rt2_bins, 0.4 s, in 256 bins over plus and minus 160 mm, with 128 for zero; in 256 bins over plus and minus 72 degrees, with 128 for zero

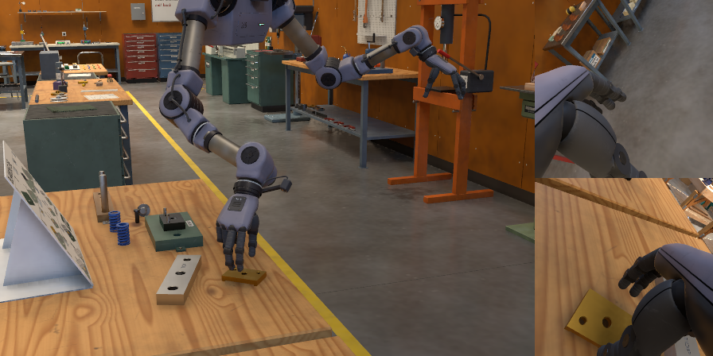R 361 -643 50, 0 0 -100, 4 -100 0, 70, tips 15 5 124, 24 89 125, 5 89 125, -11 40 66, -27 38 59. L 593 425 293, 0 0 -100, -100 0 0, 96, tips 15 12 123, 26 -105 124, 5 -106 125, -16 -106 122, -40 -102 103. Base. Camera 970 -1837 571, -41 88 -25, 91 42 -1

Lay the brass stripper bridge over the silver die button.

0 128 128 107 128 128 129 101 128 136 128 128 123 128 128 124 128 128 129 126 128 128 126 128 128 128 128 128 128 0 128 128 128 128 128 128 128 128 128 128 128 128 128 128 128 128 128 128
